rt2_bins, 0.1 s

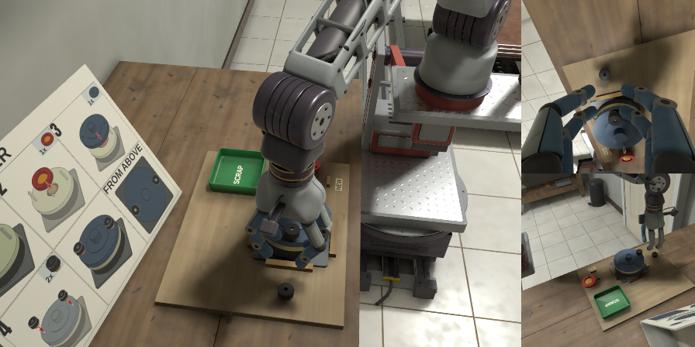R 890 -319 107, 0 0 -100, -23 -97 0, 36, tips 18 -26 147, 18 26 146, -18 25 147, -18 -25 147. Base. Camera 1399 -283 720, -73 -11 -67, -15 99 0

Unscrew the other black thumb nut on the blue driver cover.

0 123 128 129 128 128 87 183 128 128 128 128 128 128 128 128 128 128 128 128 128 128 128
